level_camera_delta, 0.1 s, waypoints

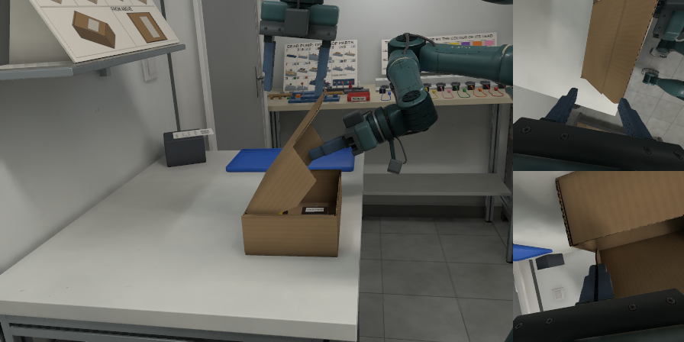R 99 274 931, -90 38 20, -22 -2 -97, 2. L 49 109 750, -15 99 4, 97 15 -20, 68. Base. Camera 387, -2 31 95, 100 8 0

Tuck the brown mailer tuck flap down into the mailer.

R499500500500500500498 L493528542499501500500 B500500500
